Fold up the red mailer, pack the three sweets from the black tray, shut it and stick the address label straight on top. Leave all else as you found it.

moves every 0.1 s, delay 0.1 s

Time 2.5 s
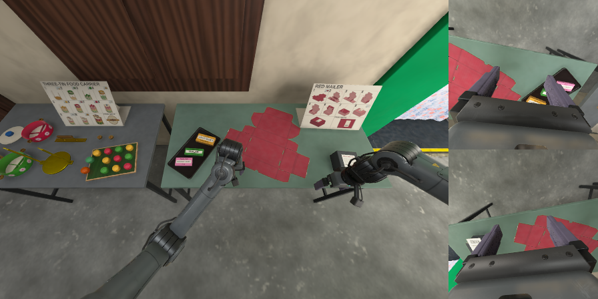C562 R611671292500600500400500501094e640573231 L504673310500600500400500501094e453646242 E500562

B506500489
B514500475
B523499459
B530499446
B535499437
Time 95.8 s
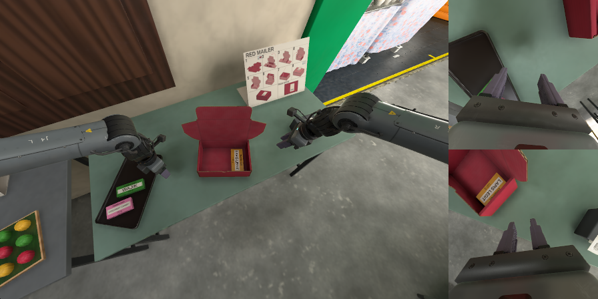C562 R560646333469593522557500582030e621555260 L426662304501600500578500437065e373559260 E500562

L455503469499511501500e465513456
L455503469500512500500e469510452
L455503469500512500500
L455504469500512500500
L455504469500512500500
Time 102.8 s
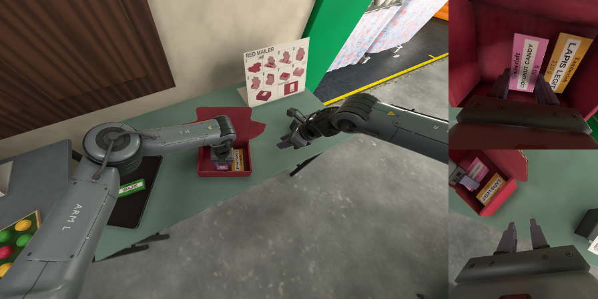C562 R560646333469593522557500582030e621555260 L497684323500600499600500500052e442580289 E500562

L504505501500500500505
L501503500
hold
L500500500
hold
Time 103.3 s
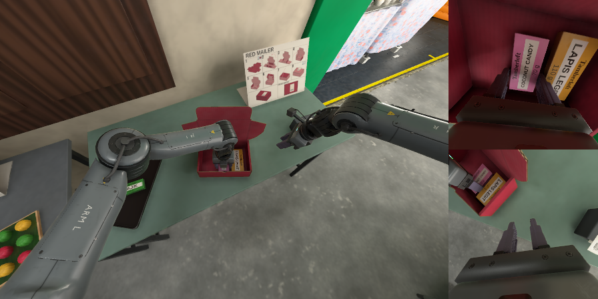C562 R560646333469593522557500582030e621555260 L498686323500600500600500500057e443582289 E500562

hold
hold
hold
L500480500
L500459499
L497449500
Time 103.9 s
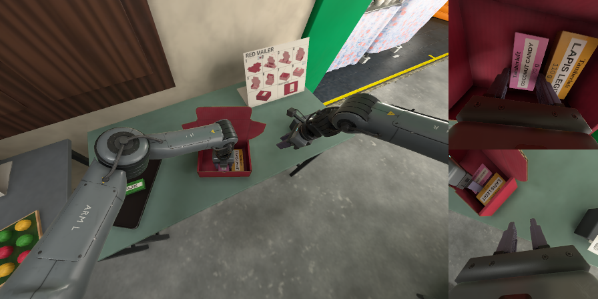C562 R560646333469593522557500582030e621555260 L498680323500600500600500500057e441576289 E500562

L493451499e484467501
L477465498500505500500e475467498
L460480497500511500504e463474496
L450492495499514500500
L448497496499515500500
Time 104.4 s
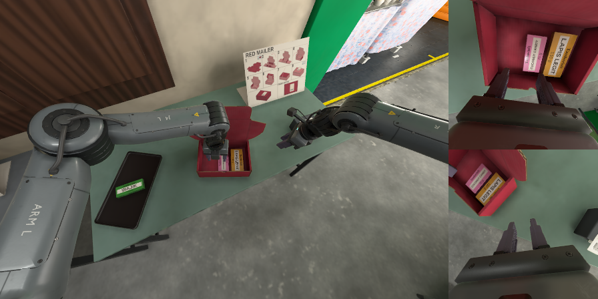C562 R560646333469593522557500582030e621555260 L485660322500600500599500489058e424561288 E500562

L448501496500515500500
L448501496500515500500
L447501496500515500500
L447500495500514500500e463492483
L448501491500514500500e463491480
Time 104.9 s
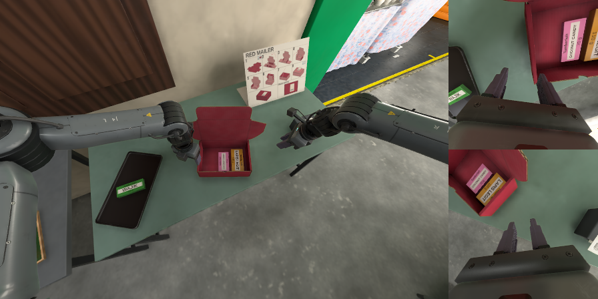C562 R560646333469593522557500582030e621555260 L456661320500600500592500461061e401557280 E500562

L450502487500515500500
L450503483499515501500
L451503482500515501500e462506473
L451503481500515500500e461509469
L451504481500515500500e462511466
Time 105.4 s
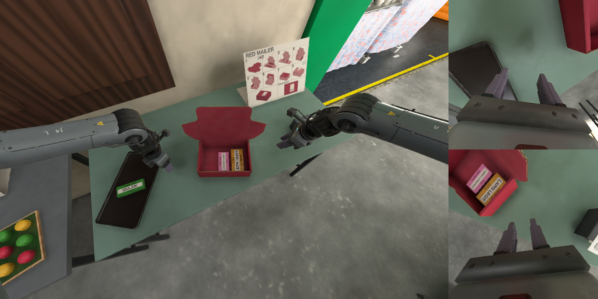C562 R560646333469593522557500582030e621555260 L429662312500600500578500437061e379558265 E500562

L451504481500515500500e465512464
L451504481500515500500
L451503481500515500500
L452503481500515500500e477512463
L452504481500515501500e478514461
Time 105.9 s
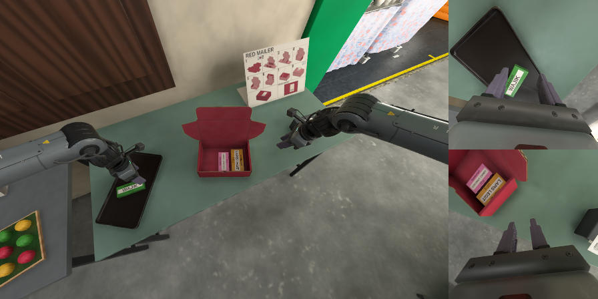C562 R560646333469593522557500582030e621555260 L401664302501600500556500417061e362564245 E500562

L453507482500515501500
L465513487499513500500
L478519492499510500500e495511490
L490513497
L498505499
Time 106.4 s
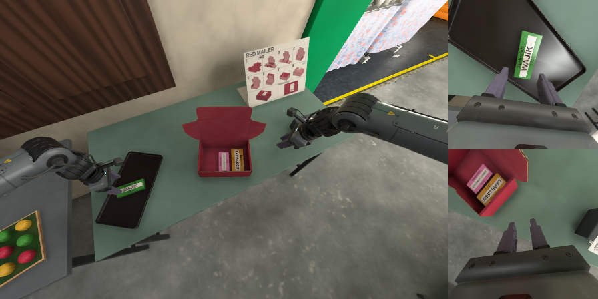C562 R560646333469593522557500582030e621555260 L382671294500600499536499407061e357570234 E500562

L500500500
hold
Re500504499 L501503500e499506498
L502517499500501500500e501511503
Re501502499 L503531497e502514506
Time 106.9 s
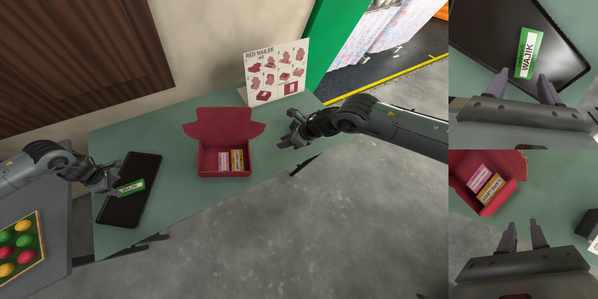C562 R560645333469593522557500582030e621554260 L382671294500600500536500407061e357571234 E500562

L502534498
L501529500
L500516501
hold
hold
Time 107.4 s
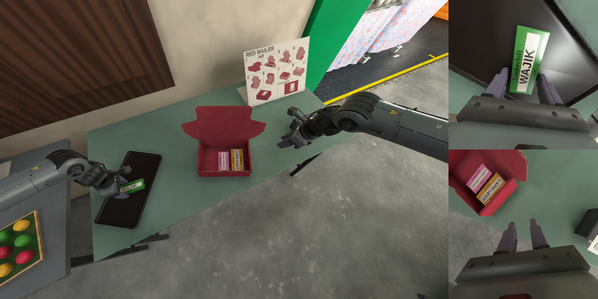C562 R560645333469593522557500582030e621555260 L383685294500600499535499406061e358575238 E500562

L500500499501500500496
hold
hold
hold
hold
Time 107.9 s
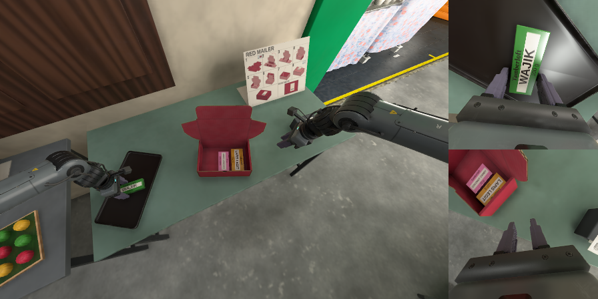C562 R560645333469593522557500582030e621555260 L383685293500600500535500406058e358575237 E500562

L500500500500500500496
hold
L500500500500500500496
hold
L500500500500500500496
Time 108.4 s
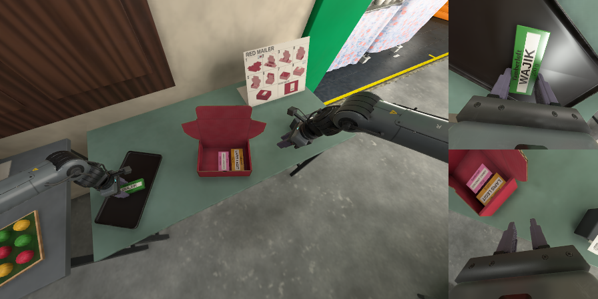C562 R560645333469593522557500582030e621555260 L383685293500600500535500406049e358575237 E500562

hold
L500500500500500500496
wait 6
L500487500
L500474500
L499464501
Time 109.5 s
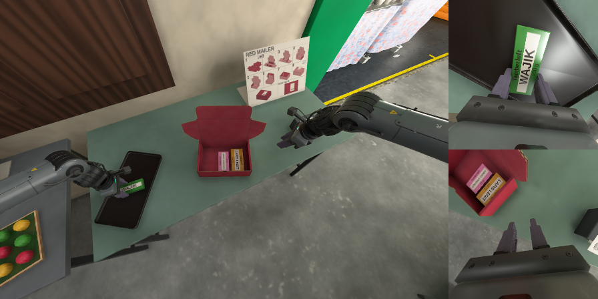C562 R560645333469593522557500582030e621555260 L383681293500600501535500406048e357573235 E500562

L499463500
L500476500
L501493500499500500500
hold
hold
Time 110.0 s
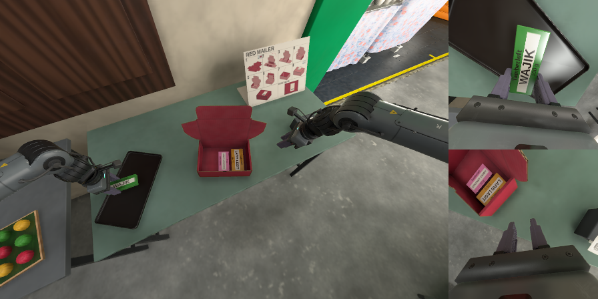C562 R560645333469593522557500582030e621555260 L383669293500600500535500406048e356571232 E500562

L516497508500494500500
L533493516500487500500
L543491521500485500500e515492534
L545492521500484500500
L545492521500483500500
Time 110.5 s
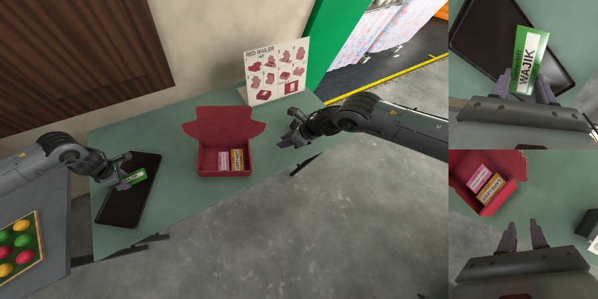C562 R560645333469593522557500582030e621555260 L397666300500600500552500415048e362569246 E500562

L545492521500483499500
L546491522500483499500
R500499501500499501500 L546491521500482500500e527494534
R499496507501493503500 L546491521500482500500e533487535
R499493513502487505500 L545491521501483500500e534489532
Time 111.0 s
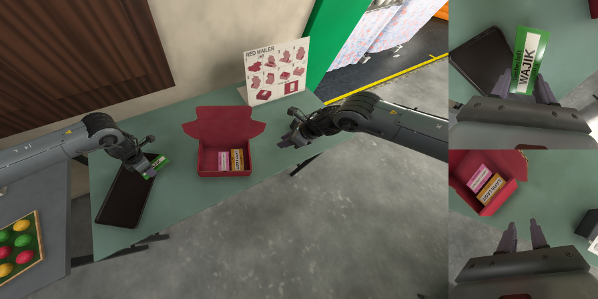C562 R560644334468592521555500583030e621554260 L423662312500600499577500436048e377565265 E500562

R498491516502484507500 L546491521501483500500e537488530
R498491516502484508500 L546493518500483500500e539489528
R499491515502484507500 L548495513500483500500e536497524
R498491515502484507500 L550498508500483499500e536499521
R498491515502484507500 L550499505500483500500e538495519
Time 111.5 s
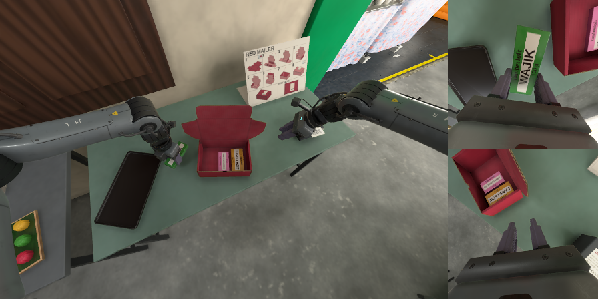C562 R559640342451586512528502596030e616555265 L449658321500600500594500465048e398562280 E500562

R498491515502485507500 L550499504501483500500e542497518
R495491515502485507500 L551500504501483500500e539501515
R490494514502486507500 L549503503500483500500
R478499510501491504500 L539516502500487500500
R466504505 L528531501500492499500
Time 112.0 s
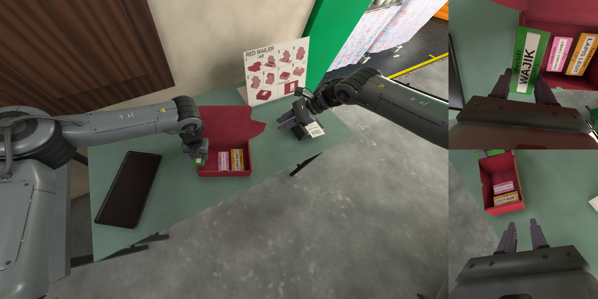C562 R555636350439579500500500600030e605556274 L476659323500600500600500496048e420564288 E500562

R459508501 L513543500
R458509500 L503547500
R459508500 L500542501501500500500
R461508499 L499532501501500500510
R464507499 L500517501500500500505
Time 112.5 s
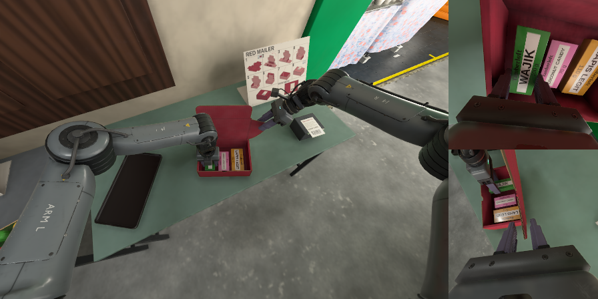C562 R533639351439579499499500600030e597560279 L482682323500600500600500501048e427579289 E500562

R469506500 L499506500
R481503501
hold
hold
hold
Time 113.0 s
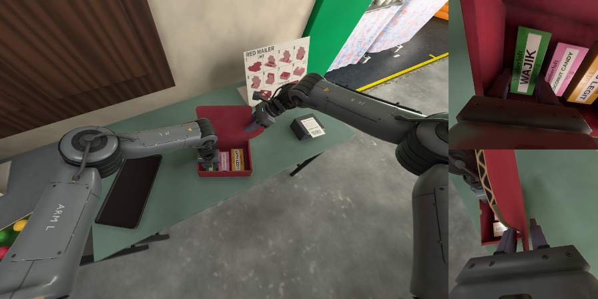C562 R522642351439579499499500600030e593562281 L482685323500600500600500501053e427580289 E500562

R500500500
hold
hold
hold
hold
R500500500500500500470 L500480500501501500500
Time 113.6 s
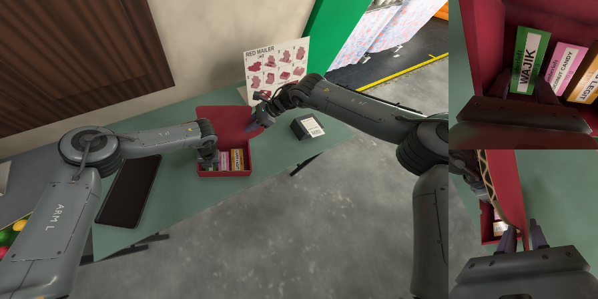C562 R522642351439579499499500600030e593562281 L482685323500600500600500501053e427580289 E500562

L500460501502503500500
L500455502504508499500
L501459502505514498500e486469497
L501460501507517498500
L501460502507517498460
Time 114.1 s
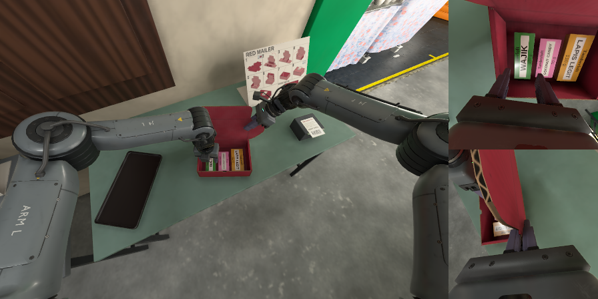C562 R522642351438579499499500600007e593562281 L482662324503600508598498482053e419564287 E500562

L502460502507517498460
L502460503507517498460
L503461504507517498460
L505461505507517498465
L507461507507518498500
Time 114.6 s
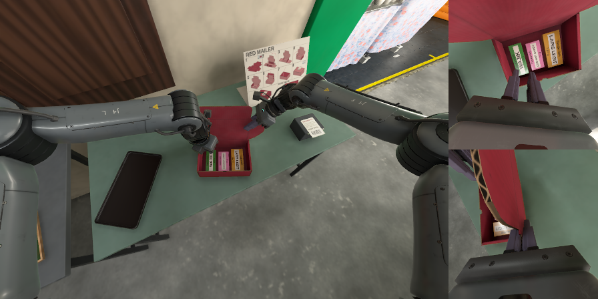C562 R522642351438579499499500600007e593562281 L484640326512597520587499451006e411551283 E500562

L508461509507517498500e494478491
L509461510507517498500e495479491
L510461509508517498500e495481491
L509462509508517498500
L509462510507517498500
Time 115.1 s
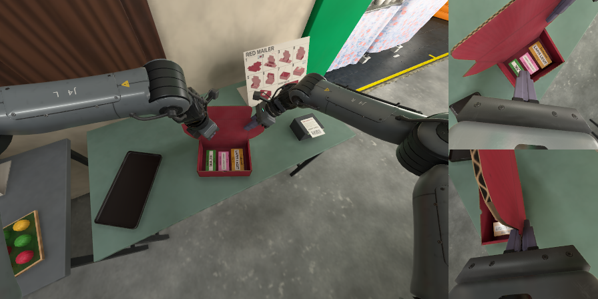C562 R522642351438579499499500600007e594562281 L488619330523593528566506425000e407540278 E500562

L510462511507517498500
L513464513507517498500
L516470519507517498500
L521478524507517498500
L524488529508517498500
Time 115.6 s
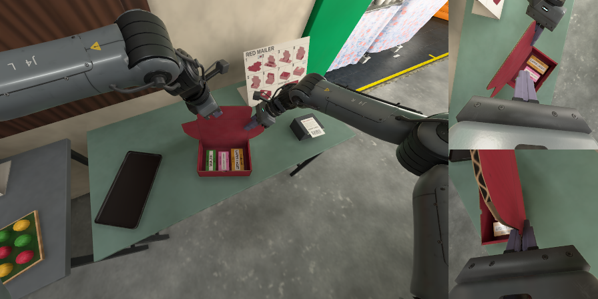C562 R522642351438579499499500600007e594562281 L497601340536588530539515409000e410535276 E500562

L525497531508517498500
L525503531507517498500
L523508529507517497500
L518518522508517497500
L511527512507515498500
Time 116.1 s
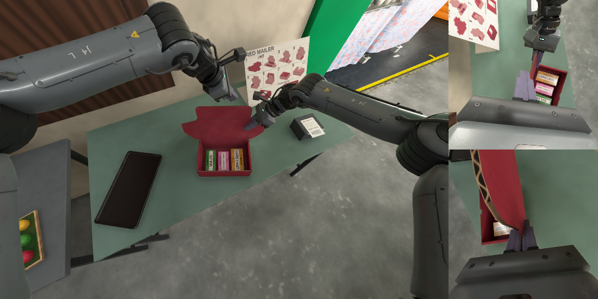C562 R522642351438579499499500600007e594562281 L509604355550582528508527404000e421541282 E500562

L505520499502509499500
L501507489497503499500
L500501483494500499500
L500503480492500500500
L500508476489500500500
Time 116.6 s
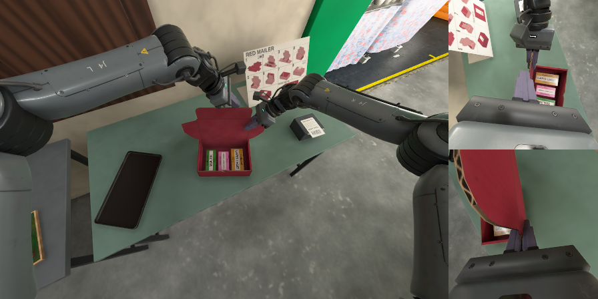C562 R522642351438579499499500600007e594562281 L511609350553583519501522403000e420544283 E500562

L500513474487500500500
L500520475485500500500
L500526478486500500500
L500532484491500501500
L500533490e499512503
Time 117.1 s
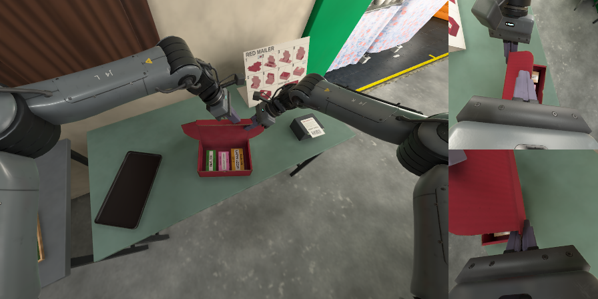C562 R522642351438579499499500600007e594562281 L511619338553585501501500400000e419549285 E500562

L499530496
L499525501
L499521505
L499515507
L497492505500500502500
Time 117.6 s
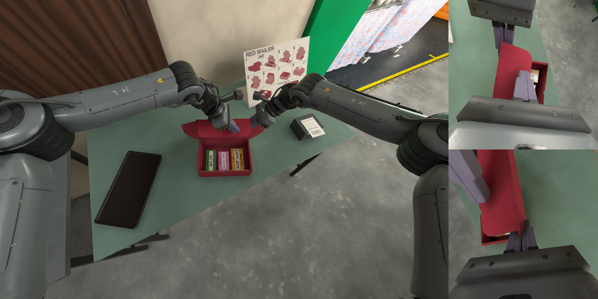C562 R522642351438579499499500600007e594562281 L511631339553585500500500400000e420554286 E500562

L493468504500500503500
L486456505501499503500
R500500499500500500517 L478460505500499504530
L465476506500500504500
L454493509500500503500
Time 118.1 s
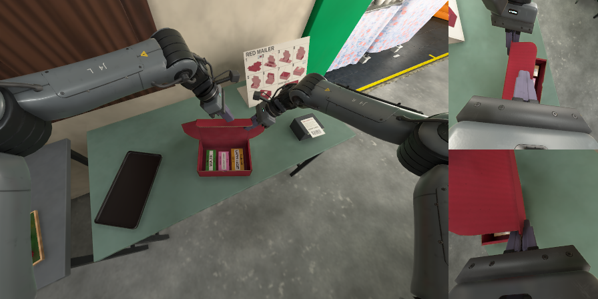C562 R523642351438579500499500600007e594562281 L501613341548588501501500400000e417543282 E500562

L449504509500500503500
L449506509500500504500
L449507509500500504500
R502500501500500499500 L449507509500500504500
R509502501500500496500 L448508509499500504500
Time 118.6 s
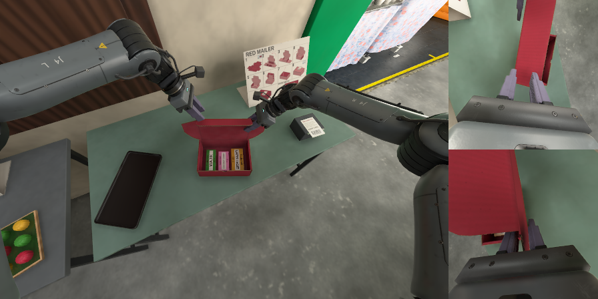C562 R523642351439579499499500600024e594561281 L472616346542591501501500400030e407541278 E500562

R517503500500500492500 L450510509500500503500
R523504500500500489500 L458519508500500503500
R525505501500500488500 L468530506500500504500
R526505501500500488500 L485541504500500504500
R526504500500500488496 L500548502500500504490
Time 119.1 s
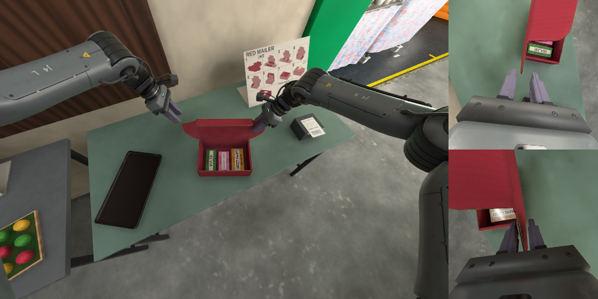C562 R535644351455589500499500600024e591555281 L453629350536593500501500400030e403546278 E500562

R523504500500500489500 L507546500500500503500
R519503500500500491500e496498501 L508539500500500503500
R510502500500500494500 L503522500
R503501500 L501507500
hold
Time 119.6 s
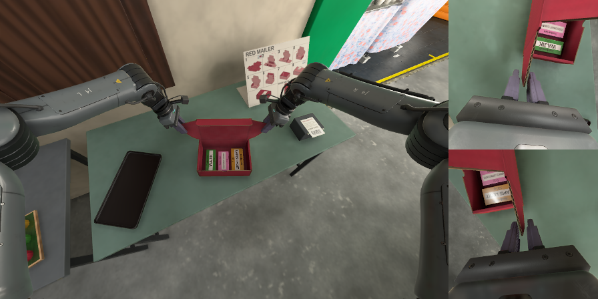C562 R543645351467595500499500600020e589553281 L455646350532595500501500400020e406554282 E500562

R500500500500500500480 L500500500500500500480
hold
R500501500
hold
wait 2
R500501498500504500500 L501500496500492500500
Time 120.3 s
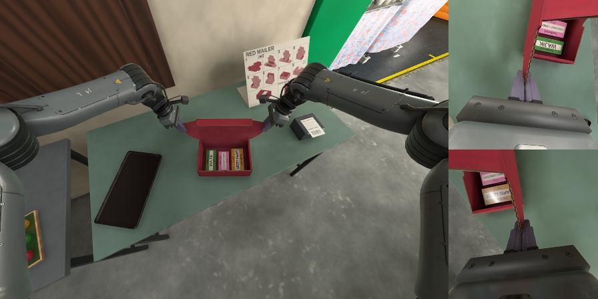C562 R543645351468595500499500600006e589553281 L455646350532595500501500400006e406554282 E500562

R499501495500508500500 L501500491500484500500
R499501494500510500500 L502500489500481500500
R499501493500510500500 L503500489500481499500
R498501492500514500500 L504500489500481499500
R497501490500518500500 L505500490500481499500
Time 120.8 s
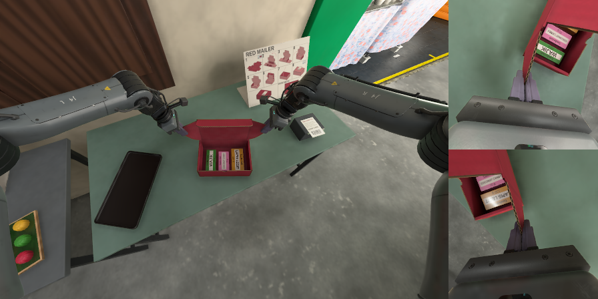C562 R543645348468595507519500598006e596554278 L456646345530595511534500406006e396555277 E500562

R496501489500519500500 L506500490500481500500
R495500489499519500500 L507500491500481500500e495499497
R494500490499518500500 L508500491500481500500
R493500491500519500500 L509500492500481500500
R492500491500519500500 L510500492500481500500
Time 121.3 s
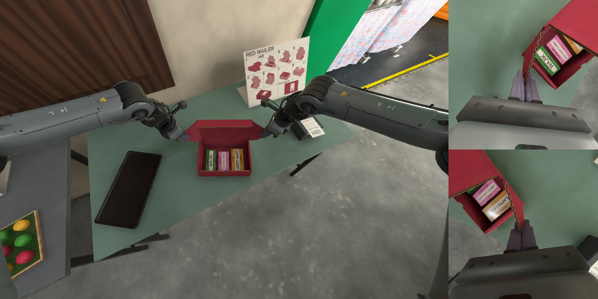C562 R541646343473595517553500585006e604556275 L459646340524594522566500425006e392556275 E500562

R492500491500519500500 L510500493500482500500
R491500492500519500500 L510500494499482500500
R491500493500519500500 L510500495499481500500
R490500494500518500500 L511500495500481500500
R490501494500518500500 L511500495500481500500
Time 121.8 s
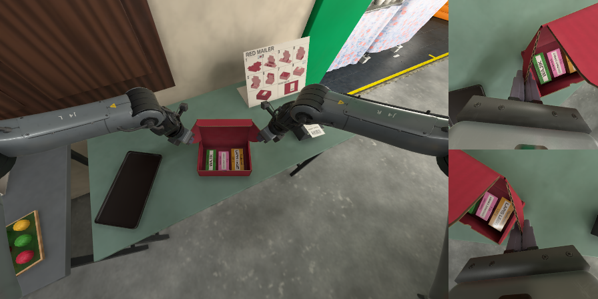C562 R537646338481595526580500560006e604557275 L463646337515595529589500454006e395557277 E500562

R489501494500519500500 L511500496500481500500
R489500495500519500500 L511500497500481500500e519497509
R489500496500519500500 L511500498500482500500
R489500497500519500500 L511500499500482500500
R489500498499519500500e481498509 L512500499500481500500
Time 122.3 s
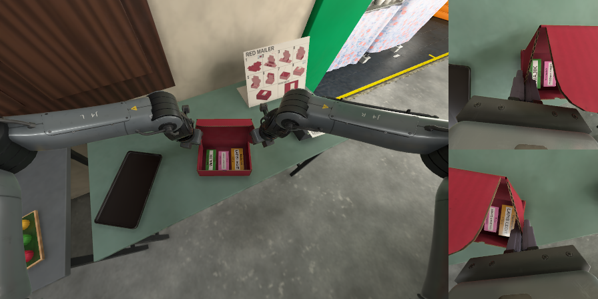C562 R532646336491594532596500527006e598557278 L469646335504594533599500488006e404556282 E500562

R489500498499519500500e479497509 L511501499501482500500
R489501499500519500500 L507505496507489500500
R489501498501518500500 L503509491514497500500
R493504494506511500500 L500512488517500500500
R498508490512504500500 L500514488516500500500
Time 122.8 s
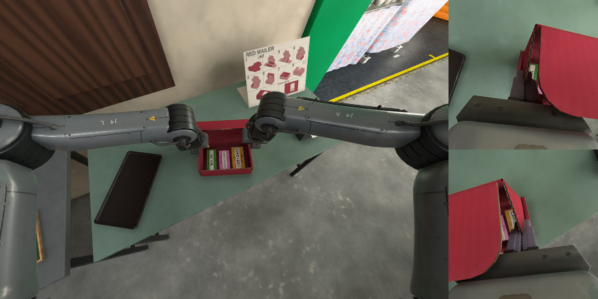C562 R526646335501592538600500496006e590557282 L472648332498587549600499506006e408558283 E500562

R501511488514501500500 L502516488516500501500
R501511488515500500500 L502517490516501501500
R500511490515500500500 L500518491515501500500
R500512490515500500500 L499518492515500500518e514517507
R500512491516500500500 L500519493515500501500
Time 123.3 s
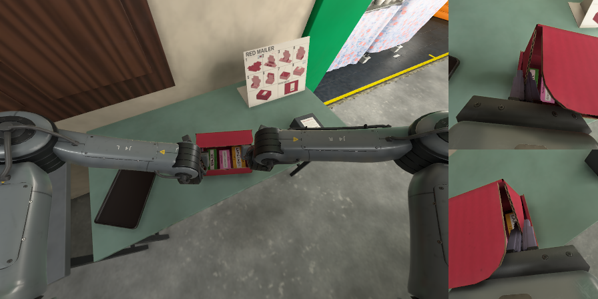C562 R526653329501576565600502496006e591563282 L472655327498567575600497506006e412566286 E500562

R500513492516500500500 L501518494514500501500
R500513494516500500500e487518506 L500512496508500501500
R500512495515500500500e486518506 L500505499
R499508498510500500500
L499500498499501500500
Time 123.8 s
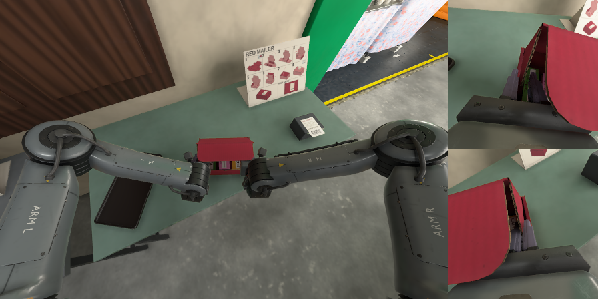C562 R526659326501557582600503497006e586572285 L472660325497556583600497505024e418573287 E500562

L498501483497502501500
L493500470495504503500e499501500
L478497472491506503500e471477491
L465493482487507502500
L463487492486505500500e428467465
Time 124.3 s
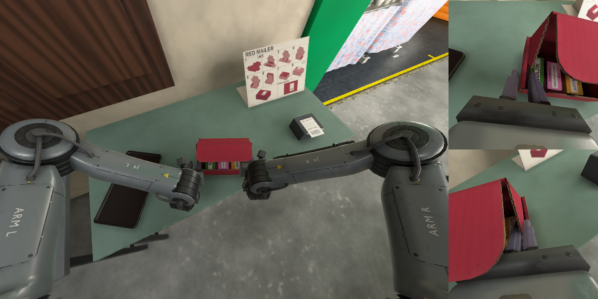C562 R526660326501557582600503497006e585572285 L463659314502566575600501497024e404565283 E500562

L472482498486502497500e435485462
L486481503487496494500e463489475
L497480506489489493500e493487493
L502481507489486494500e507484502
L502482507489486494500e508484502
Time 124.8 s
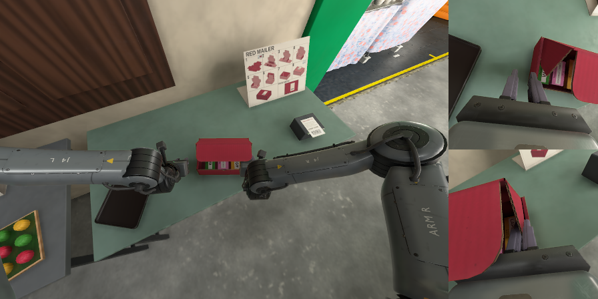C562 R526659326501557582600503497006e586572285 L456648315502582558599491509024e389557273 E500562

L502482507489486493500e509482501
L503482506489486493540e508481500
L503482506490486494540
L504482506490486494540
L504481506489486493540
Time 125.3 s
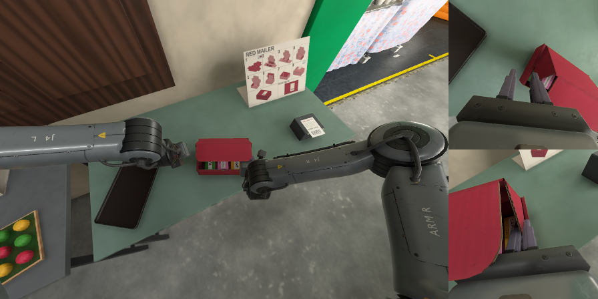C562 R526659326501557582600503497006e586572285 L458638318500592540591484538045e392548273 E500562

L504481507489486493532
L506483507489486493500e507490501
L509484506490486493500e512484501
L513488505490486494500e515488504
L518494504489487494500e516497508
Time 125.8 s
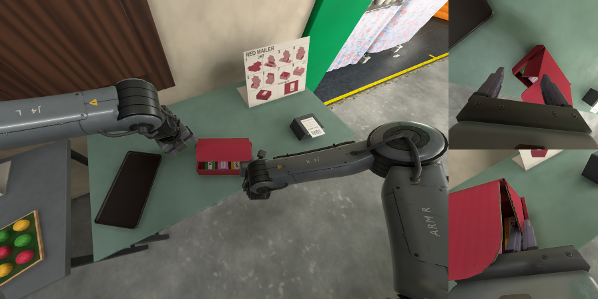C562 R526659326501557582600504497006e586572285 L462629322504598521575483564077e397543274 E500562

L521499504489487493500
L522501503490486493500
L522501502490486493500
L522501502489486493500
L523502503489486493500
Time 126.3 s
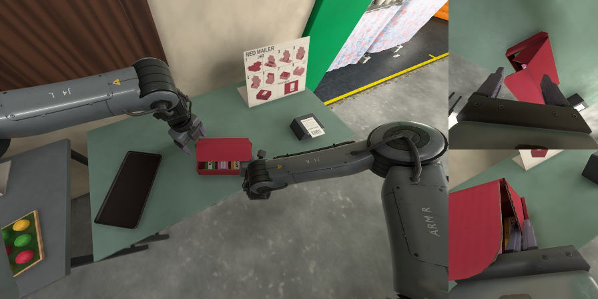C562 R526659326501557582600503497006e586572285 L474629323514599502553491584077e406546279 E500562

L523501503490486494500
L523501503490486493500
L523501503490486493500
L523501503490487493500
L523501503489487493500
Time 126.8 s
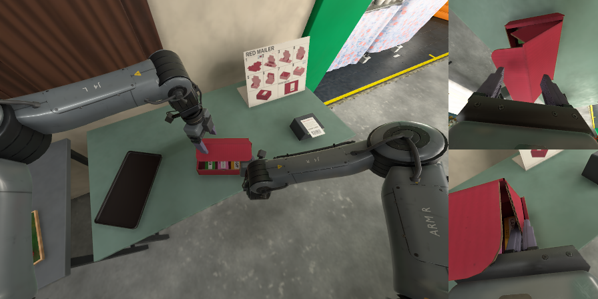C562 R526659326501557582600503497006e586572285 L487630325527595488528504596077e413553284 E500562

L522502503489486493500
L522504502490486493500
L520508499490486493500
L518512497490487493500
L515518496492490495500
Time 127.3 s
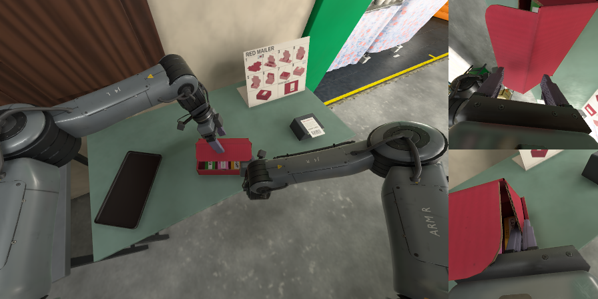C562 R526659326501557582600503497006e586572285 L499633325544587479504522598077e416563287 E500562

L513521495496494498500e501515502
L509514497499498499500
hold
hold
L500502498
